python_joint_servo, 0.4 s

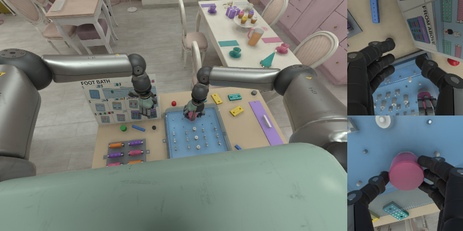R joints 69 37 -96 97 -73 -19 77, 473 -175 86, 1 1 -100, 31 95 1, 50, tips 0 -32 145, 23 27 146, 0 36 147, -23 28 146. L joints 86 21 -107 94 -72 -6 -44, 498 79 153, 0 0 -100, 89 -46 0, 32, tips 0 26 145, 23 -24 147, 0 -24 146, -23 -24 147. Torso joints 855. Base. Camera 119 -9 782, 46 -6 -88, -12 -99 0
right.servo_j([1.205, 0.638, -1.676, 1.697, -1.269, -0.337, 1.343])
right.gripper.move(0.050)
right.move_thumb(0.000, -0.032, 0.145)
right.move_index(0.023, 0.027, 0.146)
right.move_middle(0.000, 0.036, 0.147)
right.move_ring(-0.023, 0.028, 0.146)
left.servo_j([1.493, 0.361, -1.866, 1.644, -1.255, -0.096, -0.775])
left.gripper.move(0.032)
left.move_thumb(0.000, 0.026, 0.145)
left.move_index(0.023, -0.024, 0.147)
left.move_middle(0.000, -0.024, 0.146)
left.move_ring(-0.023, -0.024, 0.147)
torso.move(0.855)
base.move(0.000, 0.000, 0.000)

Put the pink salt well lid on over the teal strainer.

right.servo_j([1.194, 0.636, -1.662, 1.693, -1.277, -0.343, 1.439])
right.gripper.move(0.055)
right.move_thumb(0.000, -0.035, 0.145)
right.move_index(0.023, 0.030, 0.146)
right.move_middle(0.000, 0.038, 0.147)
right.move_ring(-0.023, 0.031, 0.146)
left.servo_j([1.493, 0.361, -1.865, 1.645, -1.256, -0.096, -0.775])
left.move_index(0.023, -0.023, 0.147)
left.move_ring(-0.023, -0.023, 0.147)
